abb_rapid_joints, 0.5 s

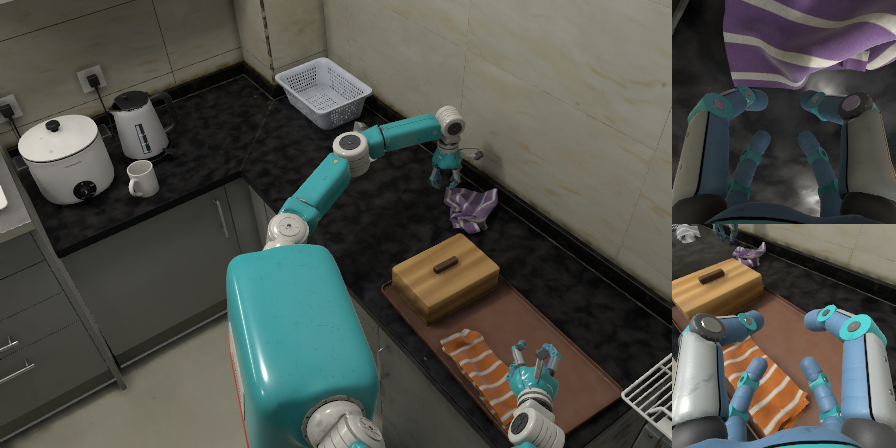R joints 50 97 -29 127 134 -23 102, 465 -209 215, 47 83 -31, 50 -54 -68, 47, tips 0 -30 123, 31 0 123, 0 31 123, -30 0 123. L joints 90 67 -72 51 -84 94 -70, 594 499 72, 0 0 -100, 29 -96 0, 40, tips 0 27 123, 26 0 123, 0 -27 123, -27 0 123. Torso joints 231. Base. Camera -28 -786 1259, 15 71 -69, 96 -27 -7
T_ROB_R: MoveAbsJ [49.8,96.9,-29.4,127.4,134.1,-23.0,102.4], vmax, fine, tool0;
T_ROB_R: g_MoveTo 47.5;
T_ROB_R: Set_thumb [0.0,-30.3,123.5];
T_ROB_R: Set_index [30.7,0.0,123.3];
T_ROB_R: Set_middle [0.0,30.6,123.5];
T_ROB_R: Set_ring [-30.4,0.0,123.4];
T_ROB_L: MoveAbsJ [90.2,67.5,-72.4,50.9,-84.3,94.5,-69.8], vmax, fine, tool0;
T_ROB_L: g_MoveTo 39.8;
T_ROB_L: Set_thumb [0.0,26.6,123.5];
T_ROB_L: Set_index [26.4,0.0,123.3];
T_ROB_L: Set_middle [0.0,-26.6,123.4];
T_ROB_L: Set_ring [-26.7,0.0,122.9];
Set_torso [231.1];
Set_base [0.0,0.0,0.0];

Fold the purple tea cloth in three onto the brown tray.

T_ROB_R: MoveAbsJ [49.8,96.9,-29.4,127.4,134.1,-23.0,102.3], vmax, fine, tool0;
T_ROB_R: g_MoveTo 47.6;
T_ROB_R: Set_thumb [0.0,-30.4,123.5];
T_ROB_R: Set_index [30.8,0.0,123.3];
T_ROB_R: Set_middle [0.0,30.7,123.4];
T_ROB_R: Set_ring [-30.5,0.0,123.3];
T_ROB_L: MoveAbsJ [91.8,56.4,-73.9,28.2,-86.6,93.6,-82.2], vmax, fine, tool0;
T_ROB_L: g_MoveTo 39.9;
T_ROB_L: Set_thumb [0.0,26.7,123.4];
T_ROB_L: Set_index [26.5,0.0,123.3];
T_ROB_L: Set_middle [0.0,-26.8,123.3];
T_ROB_L: Set_ring [-26.9,0.0,122.9];
